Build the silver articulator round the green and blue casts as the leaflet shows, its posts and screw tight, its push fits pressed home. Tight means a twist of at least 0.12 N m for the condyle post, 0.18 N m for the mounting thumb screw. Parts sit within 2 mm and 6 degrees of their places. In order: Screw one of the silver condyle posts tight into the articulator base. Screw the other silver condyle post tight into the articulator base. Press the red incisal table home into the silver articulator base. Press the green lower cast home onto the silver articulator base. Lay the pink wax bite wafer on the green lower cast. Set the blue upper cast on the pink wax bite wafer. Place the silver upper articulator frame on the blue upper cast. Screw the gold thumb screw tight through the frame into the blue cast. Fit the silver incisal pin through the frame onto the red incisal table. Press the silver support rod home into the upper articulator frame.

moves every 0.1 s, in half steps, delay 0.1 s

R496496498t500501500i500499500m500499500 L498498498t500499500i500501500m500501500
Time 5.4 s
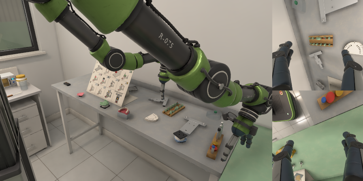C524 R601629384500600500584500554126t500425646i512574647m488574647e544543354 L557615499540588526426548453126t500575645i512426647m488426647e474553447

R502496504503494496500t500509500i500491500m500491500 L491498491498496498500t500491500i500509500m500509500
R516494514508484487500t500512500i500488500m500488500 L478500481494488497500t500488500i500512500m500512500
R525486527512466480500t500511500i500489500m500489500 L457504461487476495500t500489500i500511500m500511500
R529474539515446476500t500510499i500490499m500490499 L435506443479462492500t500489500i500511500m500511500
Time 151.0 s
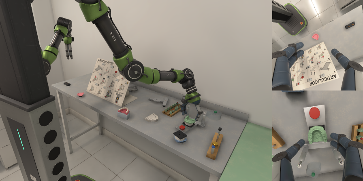C524 R583645473501600499439501579066t500458645i512540647m488541647e496567451 L381580574500600500472499596074t500546646i512455647m488455647e363577492

Rt500512500i500488500m500488500
Rt500512500i500488500m500488500
Rt500503500i500497500m500497500
Rt500513496i500489497m500489497
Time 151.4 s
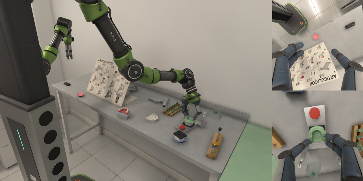C524 R583645473501600499439501579036t500473645i512526647m488527647e496567451 L381580574500600500472499596074t500546646i512455647m488455647e363577492

Rt500504500i500496500m500495500
Rt500511497i500491498m500490498
Rt500498502i500500501m500500501
R498500500t500506499i500495499m500495499
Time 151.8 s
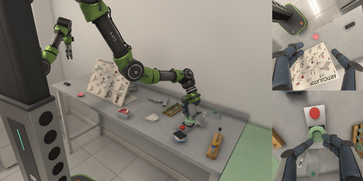C524 R583645473501600499439501579020t500482643i512519645m488519646e496567451 L381580574500600500472499596074t500546646i512455647m488455647e363577492

R498506500t500496502i500503501m500502501
R498512498i500502501m500502501
R498514498
R496518497t500496501i500503501
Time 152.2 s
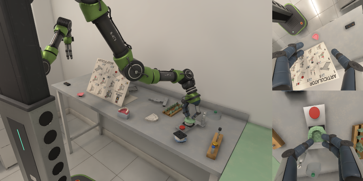C524 R583645473501600499439501579020t500481644i512518645m488518646e497567452 L381580574500600500472499596074t500546646i512455647m488455647e363577492

Rt500495501i500504502m500503501
R496520497m500504501
Rt500494502i500505503
R496518497i500506503m500505502
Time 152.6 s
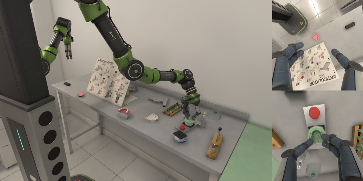C524 R583646473501600499439502579020t500481644i512518645m488518645e497566452 L380580574500600500472500596074t500546646i512455647m488455647e363577492

R494520497t500494503i500507503m500506502
Rt500493502i500508503m500507502
Rt500493503i500509504
Rt500492503m500508503
Rt500491503i500510504m500509503
Ri500511504
Rt500490503i500512504m500510503
R496520497t500487503i500516504m500514503 L504500498
R496512497t500483502i500519503m500518502 L506514497500502500500
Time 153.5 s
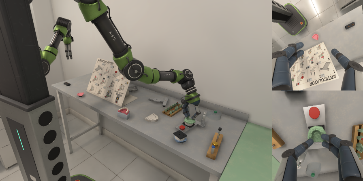C524 R583645473502600499439502579020t500480645i512517645m488518646e497566452 L380580574500600500472500596074t500546646i512455647m488455647e363577493

R494502497t500482502i500521503m500519502 L510532497500506500500
R494484497t500483502i500521503m500520502 L514562496500510500500
R494462499t500500499i500510501 L518588496498514500500
R494438499t500507499i500494499m500506501 L519616494498518500500
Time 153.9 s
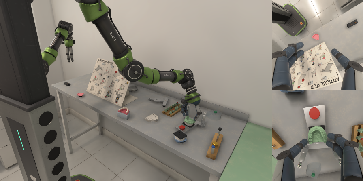C524 R583644473501600499439501579055t500463647i512536649m488533648e496567451 L383587574499600500476500597074t500546646i512455647m488455647e362578489

R488426503500496500500t500509498i500490498m500493499 L521632493498522498500
R475428513500488500500t500506499i500491498m500490498 L523642491500524498500
R457436529500478500500i500495499m500491499 L525644491500524498500
R433446548498464500500 L525642493500522498500
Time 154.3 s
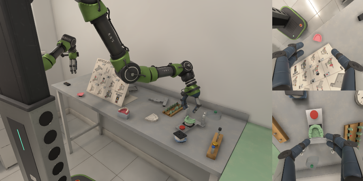C524 R581632474501600499436501576040t500472645i512528647m488530647e492569450 L387610573499600498489502599074t500546646i512455647m488455647e358577480

R413456567498450502500 L523636493500522498500
R397462579500442502500 L520614496500518498500
R387464586500436502500m500499500 L514590496500514498500
R384466587500434502500 L506558497
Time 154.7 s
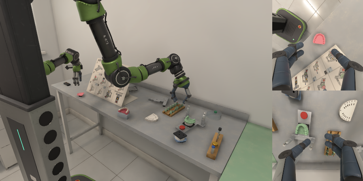C524 R566625486501600498416502554037t500473645i512526647m488527647e481573448 L391633572499600497501503600074t500546646i512455647m488455647e356577476

R384466587500434502500 L502532498
R384468587500434502500
R386468586502434502500 L500504498
R386468588502434504500
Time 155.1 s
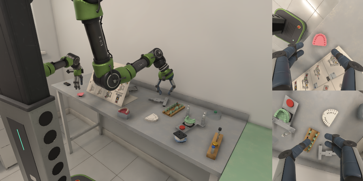C524 R545619502501600498401502517037t500473645i512526647m488526647e469576444 L392639572500600497503503600074t500546646i512455647m488455647e356577477

R386468588502434504500
R386468588500434502500
R387468586500436502500
R398472577500442502500
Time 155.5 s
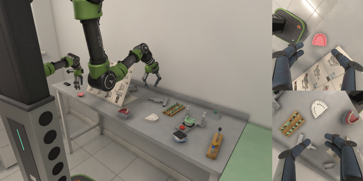C524 R525613517501600498403501477037t500473645i512526647m488526647e463577442 L392639572500600497503503600074t500546646i512455647m488455647e356577477

R415476565502452504500
R439482546502466504500
R461488529502478502500
R481494512
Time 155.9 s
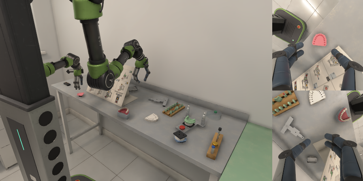C524 R511609528500600499413500451037t500473645i512526647m488526647e462577444 L392639572500600497503503600074t500546646i512455647m488455647e356577477

hold
hold
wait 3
R500500498
hold
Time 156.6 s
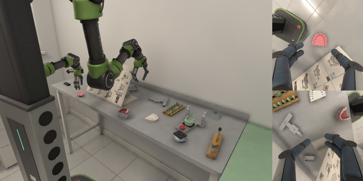C524 R510609529500600499414500449037t500473645i512526647m488526647e462577444 L392639572500600497503503600074t500546646i512455647m488455647e356577476

hold
L500504502500502500500
R500500496 L503512506500504500500
L503530508500504500500
L503546506500504500500
L500558504
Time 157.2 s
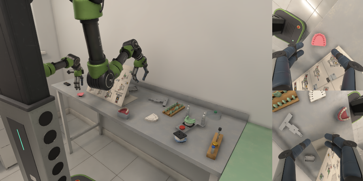C524 R510609529500600499414500449037t500473645i512526647m488526647e462577444 L392641573500600497505503600074t500546646i512455647m488455647e357577478

L500564500
R500498498 L498560498
L500550496
L498534498
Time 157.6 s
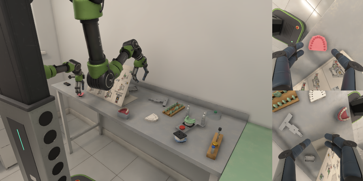C524 R510609529500600499414500449037t500473645i512526647m488526647e462577444 L392652573500600497506503600074t500546646i512455647m488455647e358577480

L500520498
hold
L500502498
hold
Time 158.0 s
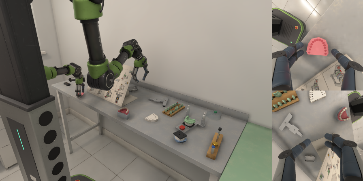C524 R510609529500600499414500449037t500473645i512526647m488526647e462577444 L392657573500600497506503600074t500546646i512455647m488455647e358577481

hold
Lt500495500i500504500m500505500
hold
Li500504500m500505500
Lt500495500i500505500m500505500
Lt500495500i500505500m500505500
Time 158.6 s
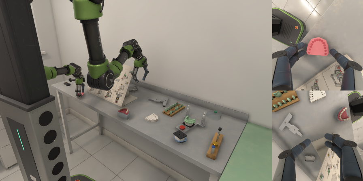C524 R510609529500600499414500449037t500473645i512526647m488526647e462577444 L392657573500600497506503600065t500541646i512459647m488460647e358577481

Lt500495500i500505500m500505500
Lt500495500i500505500m500505500
Lt500499500i500505500m500501500
Li500505500
Li500506500
